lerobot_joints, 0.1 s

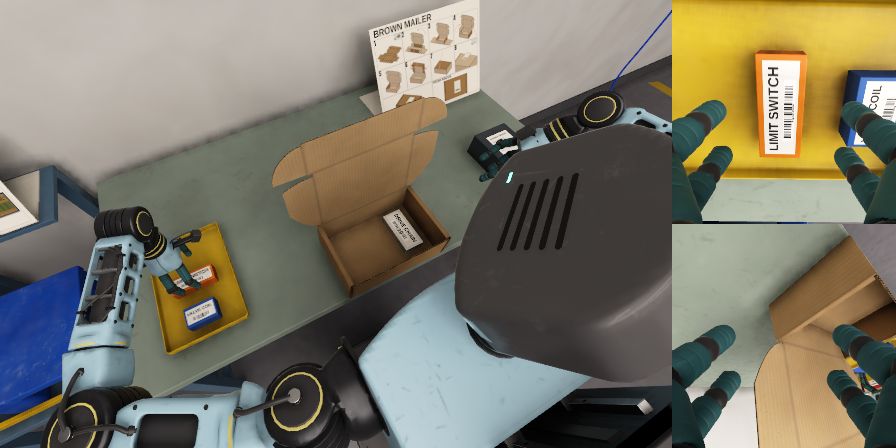R joints 75 122 -73 131 131 -66 -129, 325 -341 991, 29 54 -79, -70 69 21, 64, tips 19 -40 131, 19 40 131, -19 40 131, -19 -41 131. L joints 67 70 -65 92 83 -93 20, 478 409 887, 0 0 -100, -100 0 0, 76, tips 18 46 131, 19 -47 131, -19 -47 131, -19 46 131. Torso joints 643. Base. Camera 67 186 1561, 46 -21 -87, -46 -89 -3
{"right_j1.pos": 75.0, "right_j2.pos": 121.9, "right_j3.pos": -73.0, "right_j4.pos": 130.6, "right_j5.pos": 130.6, "right_j6.pos": -66.1, "right_j7.pos": -129.2, "right_grip.pos": 58, "right_thumb_x.pos": 18.7, "right_thumb_y.pos": -40.2, "right_thumb_z.pos": 131.3, "right_index_x.pos": 18.6, "right_index_y.pos": 40.4, "right_index_z.pos": 130.9, "right_middle_x.pos": -18.6, "right_middle_y.pos": 40.2, "right_middle_z.pos": 131.0, "right_ring_x.pos": -18.6, "right_ring_y.pos": -40.7, "right_ring_z.pos": 130.9, "left_j1.pos": 66.8, "left_j2.pos": 70.3, "left_j3.pos": -65.3, "left_j4.pos": 91.8, "left_j5.pos": 82.6, "left_j6.pos": -93.0, "left_j7.pos": 19.7, "left_grip.pos": 68, "left_thumb_x.pos": 18.5, "left_thumb_y.pos": 46.1, "left_thumb_z.pos": 131.4, "left_index_x.pos": 18.6, "left_index_y.pos": -46.6, "left_index_z.pos": 131.3, "left_middle_x.pos": -18.6, "left_middle_y.pos": -46.6, "left_middle_z.pos": 131.2, "left_ring_x.pos": -18.6, "left_ring_y.pos": 46.1, "left_ring_z.pos": 130.8, "t1.pos": 643.2, "forward.pos": 0.0, "left.pos": 0.0, "turn_left.pos": 0.0}

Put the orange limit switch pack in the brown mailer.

{"right_j1.pos": 75.0, "right_j2.pos": 121.9, "right_j3.pos": -73.0, "right_j4.pos": 130.6, "right_j5.pos": 130.6, "right_j6.pos": -66.1, "right_j7.pos": -129.2, "right_grip.pos": 57, "right_thumb_x.pos": 19.1, "right_thumb_y.pos": -39.8, "right_thumb_z.pos": 131.3, "right_index_x.pos": 18.6, "right_index_y.pos": 40.6, "right_index_z.pos": 130.9, "right_middle_x.pos": -18.6, "right_middle_y.pos": 40.4, "right_middle_z.pos": 131.0, "right_ring_x.pos": -18.6, "right_ring_y.pos": -41.0, "right_ring_z.pos": 130.6, "left_j1.pos": 65.6, "left_j2.pos": 70.3, "left_j3.pos": -65.8, "left_j4.pos": 91.3, "left_j5.pos": 82.2, "left_j6.pos": -91.3, "left_j7.pos": 19.3, "left_grip.pos": 64, "left_thumb_x.pos": 18.5, "left_thumb_y.pos": 42.1, "left_thumb_z.pos": 131.4, "left_index_x.pos": 18.6, "left_index_y.pos": -42.6, "left_index_z.pos": 131.3, "left_middle_x.pos": -18.6, "left_middle_y.pos": -41.6, "left_middle_z.pos": 131.2, "left_ring_x.pos": -18.6, "left_ring_y.pos": 40.1, "left_ring_z.pos": 130.8, "t1.pos": 643.1, "forward.pos": -0.1, "left.pos": -0.1, "turn_left.pos": 0.0}
